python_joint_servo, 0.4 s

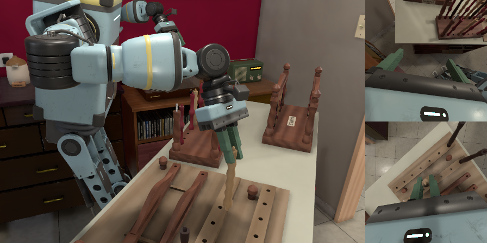R joints 118 86 -112 99 -113 78 -112, 420 -618 240, 26 -34 -90, -80 -60 0, 16. L joints 127 104 -110 136 96 -60 -7, 339 350 296, 49 -42 -76, -64 -77 0, 110. Torso joints 512. Base. Camera 265 -1178 585, 7 90 -42, 100 -7 2
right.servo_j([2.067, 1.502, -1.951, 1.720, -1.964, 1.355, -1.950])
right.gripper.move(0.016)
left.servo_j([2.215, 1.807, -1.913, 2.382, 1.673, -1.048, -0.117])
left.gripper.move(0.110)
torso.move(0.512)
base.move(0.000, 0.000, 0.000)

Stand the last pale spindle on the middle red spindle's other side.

right.servo_j([2.157, 1.454, -2.043, 1.997, -1.979, 1.441, -1.707])
right.gripper.move(0.000)
left.servo_j([2.217, 1.808, -1.911, 2.382, 1.674, -1.050, -0.118])
